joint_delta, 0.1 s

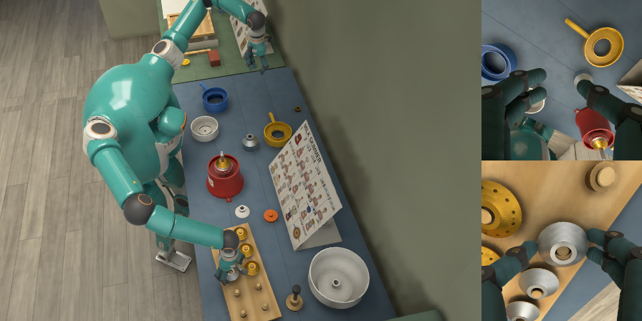R joints 85 57 -107 68 108 -58 134, 532 -350 39, -1 -1 -100, -35 -94 2, 53, tips 0 -35 145, 12 34 147, -12 35 147. L joints 116 108 -100 117 -71 91 4, 332 422 324, 0 1 -100, 91 -42 0, 33, tips 0 26 145, 12 -25 146, -12 -24 146. Torso joints 486. Base. Camera 862 -899 1470, -27 57 -78, 92 39 -4

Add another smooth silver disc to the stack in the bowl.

R500500500500500500500496t500501500i500498499m500498500 L500500500500500500500501t500500500i500500500m500500500
